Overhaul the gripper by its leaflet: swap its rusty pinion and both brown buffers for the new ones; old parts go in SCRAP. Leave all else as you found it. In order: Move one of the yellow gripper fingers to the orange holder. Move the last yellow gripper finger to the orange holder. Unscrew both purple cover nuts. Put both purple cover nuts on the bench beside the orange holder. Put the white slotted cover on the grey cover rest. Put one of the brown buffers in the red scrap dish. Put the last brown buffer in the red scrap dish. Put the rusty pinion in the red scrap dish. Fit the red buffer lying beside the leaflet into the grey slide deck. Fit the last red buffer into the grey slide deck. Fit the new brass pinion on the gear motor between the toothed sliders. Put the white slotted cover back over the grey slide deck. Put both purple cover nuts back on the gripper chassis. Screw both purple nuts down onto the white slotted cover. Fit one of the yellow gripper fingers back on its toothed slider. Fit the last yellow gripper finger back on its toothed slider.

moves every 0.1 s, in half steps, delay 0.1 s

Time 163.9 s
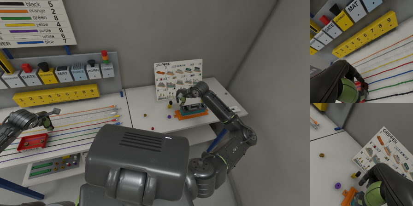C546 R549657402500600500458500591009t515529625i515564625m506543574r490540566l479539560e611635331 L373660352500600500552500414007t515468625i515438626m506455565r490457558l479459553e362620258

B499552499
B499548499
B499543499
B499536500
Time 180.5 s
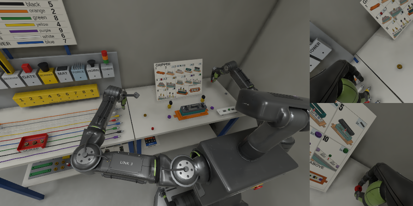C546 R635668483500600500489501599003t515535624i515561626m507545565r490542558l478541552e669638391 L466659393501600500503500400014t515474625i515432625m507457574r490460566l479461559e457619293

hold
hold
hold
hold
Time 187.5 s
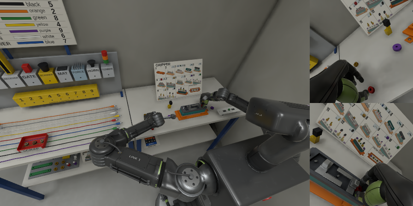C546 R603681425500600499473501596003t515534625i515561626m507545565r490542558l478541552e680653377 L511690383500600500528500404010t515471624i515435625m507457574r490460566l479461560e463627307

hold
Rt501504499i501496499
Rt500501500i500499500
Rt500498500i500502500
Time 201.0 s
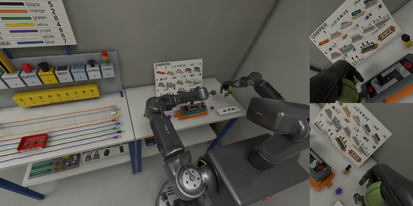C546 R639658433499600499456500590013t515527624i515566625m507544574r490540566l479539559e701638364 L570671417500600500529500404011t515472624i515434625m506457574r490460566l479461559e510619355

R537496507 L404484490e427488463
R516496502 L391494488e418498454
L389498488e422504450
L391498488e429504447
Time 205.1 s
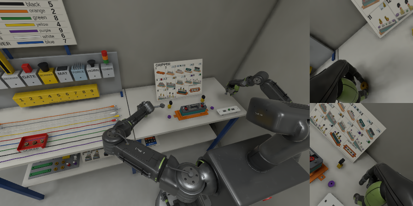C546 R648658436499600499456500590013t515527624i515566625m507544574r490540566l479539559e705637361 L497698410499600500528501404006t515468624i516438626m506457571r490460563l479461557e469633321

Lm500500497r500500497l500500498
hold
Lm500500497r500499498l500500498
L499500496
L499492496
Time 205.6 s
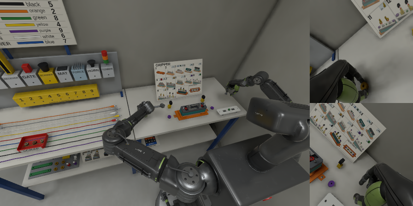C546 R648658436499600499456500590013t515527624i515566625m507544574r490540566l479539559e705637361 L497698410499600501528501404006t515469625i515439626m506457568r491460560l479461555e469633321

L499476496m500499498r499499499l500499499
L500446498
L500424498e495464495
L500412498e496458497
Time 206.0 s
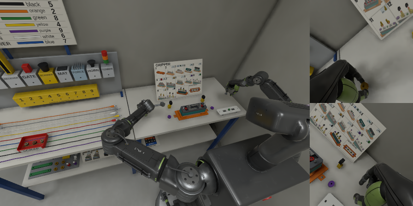C546 R648658436499600499456500590013t515527624i515566625m507544574r490540566l479539559e705637361 L497693410499600500528500404006t515469625i515439626m507456565r490459558l479460553e469631320

Re500500500 L500410498e498460498
L506414499500502500500e502466502
L518424501500510500500e505470507
L546446505498524500500
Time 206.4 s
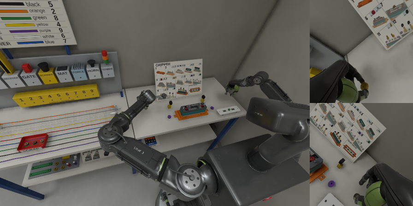C546 R648658436499600499456500590013t515527624i515566625m507544574r490540566l479539559e705637361 L498674410499600500528501404006t515469625i515439626m507456564r490459558l479460553e468622319

L574468507498536500500
L594488510500546500500
L603498511500552498500
L608502510500554498500e532502545
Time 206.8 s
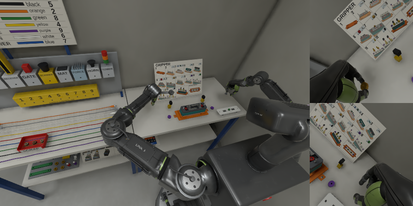C546 R648658436499600499456500590013t515527624i515566625m507544574r490540566l479539559e705637361 L513667412498600500503500400006t515469625i515439626m507456564r490459558l479460553e471620324

L608500510500554500500e537498548
L606500509500554500500e543502551
L606502509500554498500
L608500510500554498500
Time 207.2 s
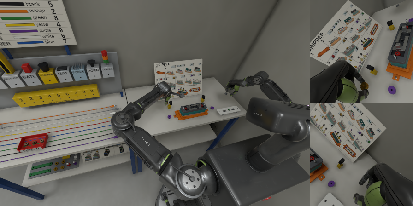C546 R648658436499600499456500590013t515527624i515566625m507544574r490540566l479539559e705637361 L536667415498600500463499407006t515469625i515439626m507456564r490459558l479460553e479620334

L608500510500554500500
L606502509500556500500
L606502509500556498500
L606500509500554498500e591516554
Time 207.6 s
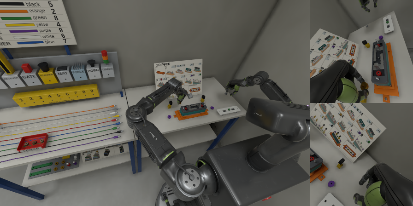C546 R648658436499600499456500590013t515527624i515566625m507544574r490540566l479539559e705637361 L560668418498600500428499430006t515469625i515439626m507456564r490459558l479460553e493624347

L604502509500552500500e598510547
L588510509500544500500
L566522504500534500500
L536532501502520498500
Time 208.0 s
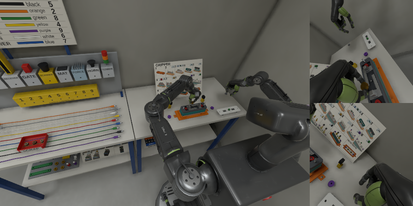C546 R648658436499600499456500590013t515527624i515566625m507544574r490540566l479539559e705637361 L582670421498600499407498462006t515469625i515439626m507456564r490459558l479460553e513627357

L510540499502508498500
L498534498
L498520498
L500508498500500500500
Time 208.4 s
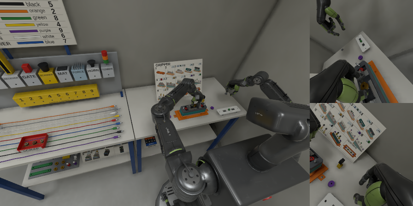C546 R648658436499600499456500590013t515527624i515566625m507544574r490540566l479539559e705637361 L587677422499600500404499471006t515469625i515439626m507456564r490459558l479460553e518632358

hold
hold
hold
hold
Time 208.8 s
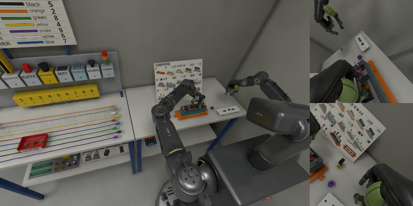C546 R648658436499600499456500590013t515527624i515566625m507544574r490540566l479539559e705637361 L587679422499600500404499471006t515469625i515439626m507456564r490459558l479460553e519633358

L496498497
L496500497
L496502497
L498502498
hold
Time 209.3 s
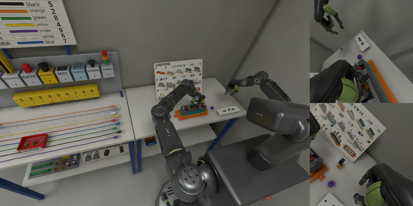C546 R648658436499600499456500590013t515527624i515566625m507544574r490540566l479539559e705637361 L587679422499600500404499471006t515469625i515439626m507456564r490459558l479460553e519633358

L498500498
L500500498
hold
L499498496
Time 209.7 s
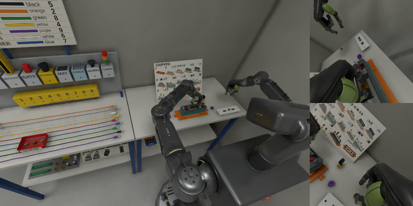C546 R648658436499600499456500590013t515527624i515566625m507544574r490540566l479539559e705637361 L587680422499600500404499471006t515469625i515439626m507456564r490459558l479460553e519634358

hold
L496498497
hold
L500498498
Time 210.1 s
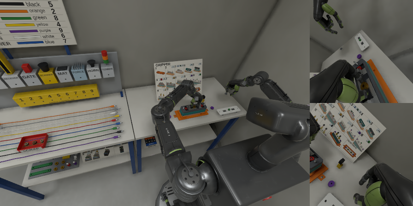C546 R648658436499600499456500590013t515527624i515566625m507544574r490540566l479539559e705637361 L587680422499600500404499471006t515469625i515439626m507456564r490459558l479460553e519634358

hold
L501500496
L499500496
hold
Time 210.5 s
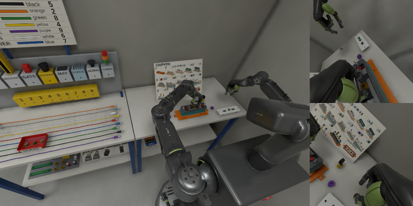C546 R648658436499600499456500590013t515527624i515566625m507544574r490540566l479539559e705637361 L587680422499600500404499471006t515469625i515439626m507456564r490459558l479460553e519634358

L496498497
L496502497
L498504498
L500506498
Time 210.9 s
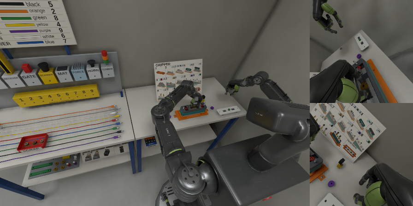C546 R648658436499600499456500590013t515527624i515566625m507544574r490540566l479539559e705637361 L587681422499600500404499471006t515469625i515439626m507456564r490459558l479460553e519634358

L500504498
L498502498
hold
hold
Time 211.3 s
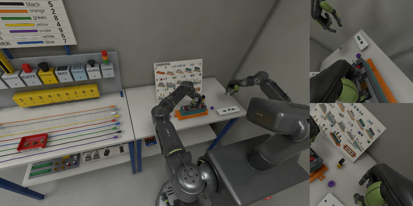C546 R648658436499600499456500590013t515527624i515566625m507544574r490540566l479539559e705637361 L587682422499600500404499471006t515469625i515439626m507456564r490459558l479460553e519635358

hold
Lt501496499i501504499
Lt499500500i500501500
Lt500502500i500498500
Lt500504500i499496500
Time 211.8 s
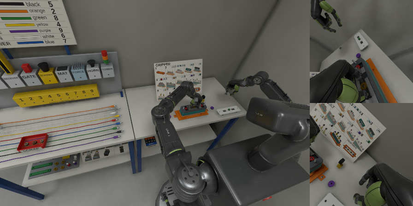C546 R648658436499600499456500590013t515527624i515566625m507544574r490540566l479539559e705637361 L587682422499600500404499471007t515469625i516438626m507456564r490459558l479460553e519635358

hold
Lt500502500
hold
Lm500500501
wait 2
L498496498
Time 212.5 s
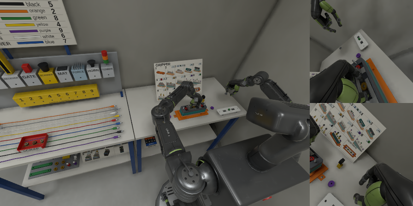C546 R648658436499600499456500590013t515527624i515566625m507544574r490540566l479539559e705637361 L587682422499600500404499471013t515473625i515434626m507456565r490459558l479460553e519635358

L498492498
L499478496
L501458496t500499500m500500502r500500502l500500502e502474502
L500450498r500502503l501502503e504470503
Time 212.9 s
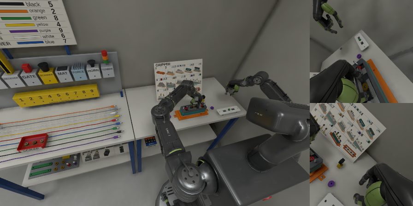C546 R648658436499600499456500590013t515527624i515566625m507544574r490540566l479539559e705637361 L587680422499600500404499471013t515473625i515434626m507456565r490459558l479460553e519634358

L498458498i500501500m500503505r500501506l500501505e504474503
L499474496t500499500m500503505e502486500
Lm500502504l500500503
Li500501499r500500502
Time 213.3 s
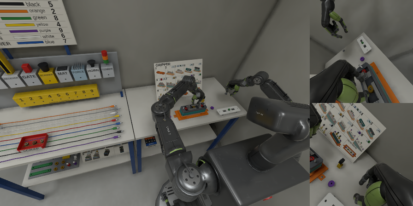C546 R648658436499600499456500590013t515527624i515566625m507544574r490540566l479539559e705637361 L587672422499600500404499471010t515472625i515434626m507459570r490460564l478461558e519629358

R498498498 Lm500499502r500500502l501500501
hold
L510496499l500500501
L530496504m499499501
L545500509m499499501
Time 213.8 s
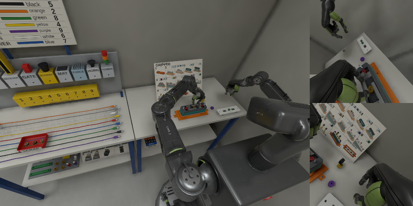C546 R648658436499600499456500590013t515527624i515566625m507544574r490540566l479539559e705637361 L588672422499600500404499471010t515472625i515435625m507458572r490460566l479461559e519629359

L549508511
L535516507m500499501
L510522499m500499501
L491518495
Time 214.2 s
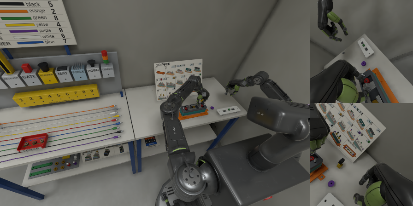C546 R648658436499600499456500590013t515527624i515566625m507544574r490540566l479539559e705637361 L597674425499600500404499471010t515472625i515434625m506457573r490460566l478461560e530629360

L483508493
L487494494
L495484495m500500501
L491476495
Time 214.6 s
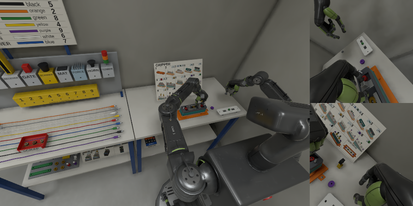C546 R648658436499600499456500590013t515527624i515566625m507544574r490540566l479539559e705637361 L595676424499600500404499471011t515472625i515434625m506457574r490460566l478461560e527631360

L473472490e476480499
L448476484e451480493
L425486477e429488486
L423502475
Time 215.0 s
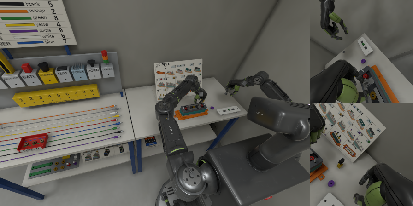C546 R648658436499600499456500590013t515527624i515566625m507544574r490540566l479539559e705637361 L590671423499600500404499471011t515472625i515434625m506457574r490460566l478461560e521628359

L438512481
L465518489
L491522495
L506518499
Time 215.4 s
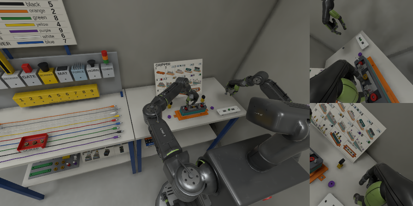C546 R648658436499600499456500590013t515527624i515566625m507544574r490540566l479539559e705637361 L576674419499600500404499471011t515472625i515434625m506457574r490460566l478461560e508629355

L512508502
L510496501
L504486499
L500476498
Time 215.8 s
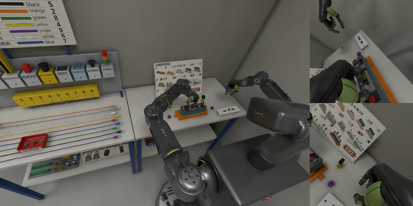C546 R648658436499600499456500590013t515527624i515566625m507544574r490540566l479539559e705637361 L579676419499600500404499471011t515472625i515434625m506457574r490460566l478461560e510631356

L499470496
L497476495
L496488497
L498496498
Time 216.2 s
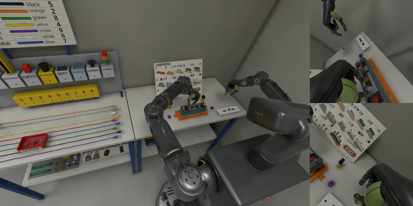C546 R648658436499600499456500590013t515527624i515566625m507544574r490540566l479539559e705637361 L579671419499600500404499471011t515472625i515434625m506457574r490460566l478461560e510628356

hold
hold
Rt500499501i500502501m500500501
Rt500491502i500511502m499501511
Rt500477502i502524502m498509532
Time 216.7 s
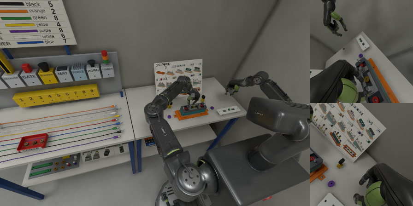C546 R648658436499600499456500590014t515527625i515568626m507544575r490540566l479539559e705637361 L579671419499600500404499471011t515472625i515434625m506457574r490460566l478461560e510628356

Rt500467499i506532499m497536546
Rt500469497i505526497m500558538
Ri507516497m502548519
Ri504507498m503530503
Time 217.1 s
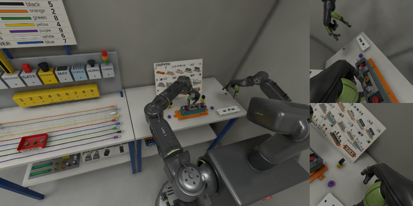C546 R648658436499600499456500590076t515496625i520599626m504575622r490540566l479539559e705637361 L579671419499600500404499471011t515472625i515434625m506457574r490460566l478461560e510628356

Rm501512499
hold
hold
Lt500506501i500492502m500500507
Lt500519502i502479503m499494525
